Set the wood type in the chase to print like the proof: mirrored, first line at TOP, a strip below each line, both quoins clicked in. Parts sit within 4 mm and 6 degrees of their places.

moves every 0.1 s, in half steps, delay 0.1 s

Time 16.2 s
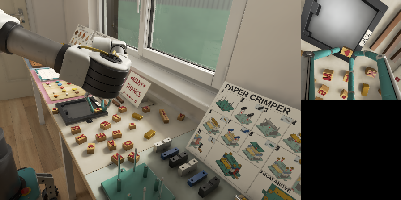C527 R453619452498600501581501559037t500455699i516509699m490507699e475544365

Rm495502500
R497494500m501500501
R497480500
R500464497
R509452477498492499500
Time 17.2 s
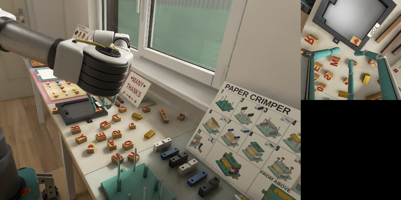C527 R461610438499600500570500571041t500455699i516509699m485509700e475537348

R529518439498478499500
R516524465498486499500
R506518485
R500510497500498500500
hold
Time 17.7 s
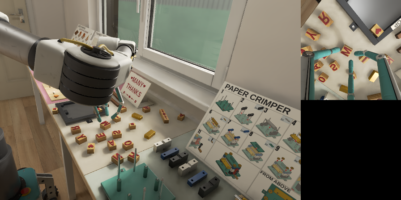C527 R466614428500600500560500580041t500455699i516509699m485509700e473536340

hold
hold
R498510499500502500500
R500522497500504500500
R500530497
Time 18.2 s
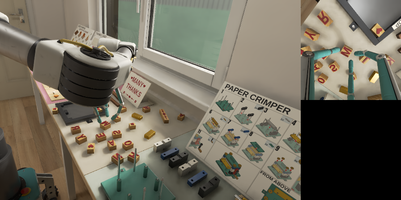C527 R466616428499600500561500579041t500455699i516509699m485509700e473537339

R500528500
R497518500
hold
R497500500
hold
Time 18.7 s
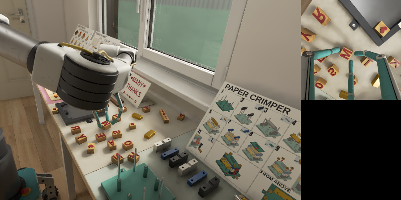C527 R466620427499600500561500579041t500455699i516509699m485509700e472538339

hold
hold
Rt500509500i492495500m508495500
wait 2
Rt500504500i496497499m504497499
Rt500506500i495496499m505496498
Rt500509500i494495499m505495498
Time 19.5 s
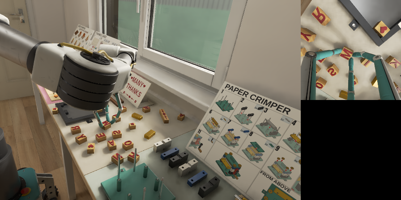C527 R466620427499600500561500579026t500462700i508506700m492506700e472538339

Rt500511500i495494499m505494498
Rt500512499i497493498m503493498
Rt500513497i499492497m502492498
hold
hold
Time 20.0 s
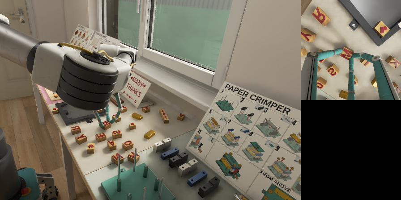C527 R466620427499600500561500579022t500464700i506505699m494505699e472538339

hold
R497476500
R496454502500502497500
R494434505500518497500
R487432511500538500500
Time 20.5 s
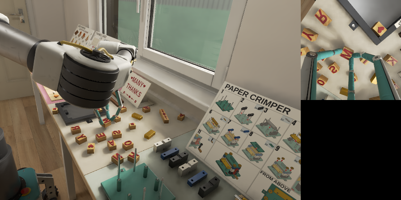C527 R466614428500600500564500577022t500463700i506505699m494505699e473536339

R480450520500572500500
R473474527499602502500
R467492533500620500500
R467498533500628500500e504516535
R465498534500628500500
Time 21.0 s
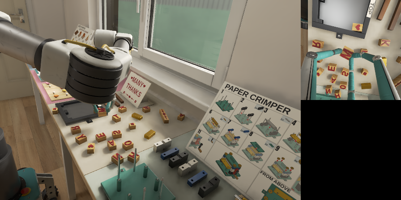C527 R461608433500600500599500514022t500463700i506505699m494505699e474538346

R465498534500630500500
R465498534500630500500
R465498534500630500500
R465496534498630499500
R465498534498630499500
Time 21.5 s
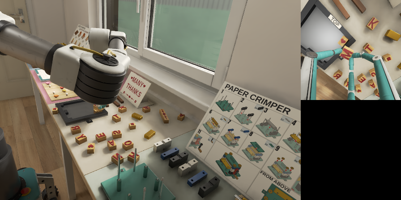C527 R454608441500600500566500425022t500463700i506505699m494505699e475543355

R465498534500630497500
R465498534501630498500
R465498534501630498500
R467498535501628498500
R468498534500624500500e498508538
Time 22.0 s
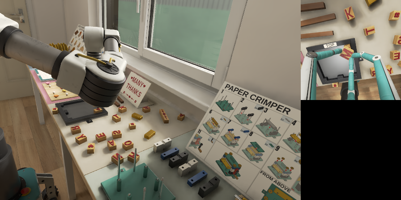C527 R447608448500600500473500404022t500463700i506505699m494505699e473550365

R469500529500614500500e498504533
R476504522498592499500
R481512516500564500500
R490510510500536500500
hold
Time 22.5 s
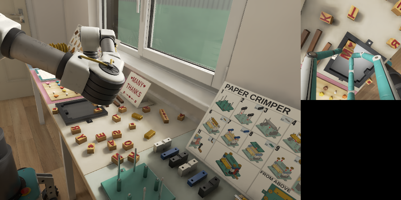C527 R442610453500600500420500440022t500463700i506505699m494505699e472553371

R497500500
hold
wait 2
R496510502
R495522504
R492532504502500501500
